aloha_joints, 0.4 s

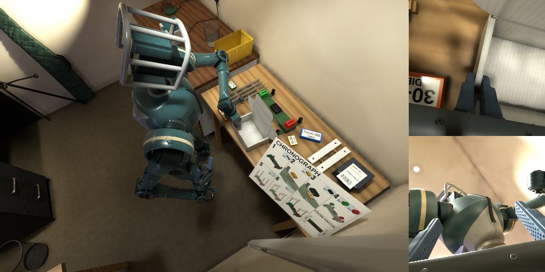R joints -40 11 2 94 -22 108 -47, 148 -187 1000, 23 53 82, 46 68 -57, 110. L joints 53 38 -94 126 -150 95 113, 339 134 887, 35 15 -93, 38 -92 0, 10. Torso joints 492. Base. Camera 260 -511 1896, -11 47 -87, 99 -1 -13
[0.927, 0.658, -1.642, 2.199, -2.613, 1.662, 1.967, 0.09, -0.703, 0.187, 0.033, 1.641, -0.388, 1.879, -0.819, 1.00, 0.492, 0.000, 0.000, 0.000]

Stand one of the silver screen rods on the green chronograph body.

[0.925, 0.598, -1.658, 2.182, -2.593, 1.724, 2.117, 0.07, -0.704, 0.187, 0.033, 1.645, -0.388, 1.877, -0.817, 1.00, 0.491, 0.000, 0.000, 0.000]
